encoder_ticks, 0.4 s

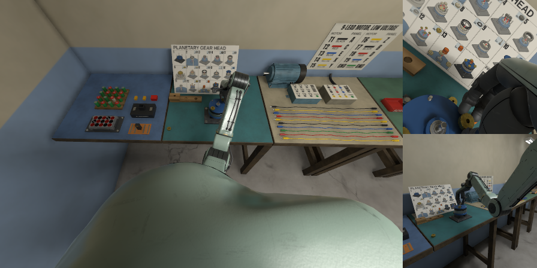R joints 38 31 92 12 -88 -16, 639 -355 1004, 1 0 -100, 95 -31 1, 16, tips 11 37 148, 32 71 150, 7 73 149, -14 50 69. Torso joints 688. Base. Camera 94 -22 1652, 48 -17 -86, -33 -94 0
2477,2404,3099,2185,1046,1862,16,11,37,148,32,71,150,7,73,149,-14,50,69,688,0,0,2048

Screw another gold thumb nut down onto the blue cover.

2493,2418,3079,2232,1032,1790,31,18,31,149,31,81,150,8,81,150,-14,49,75,688,0,0,2048
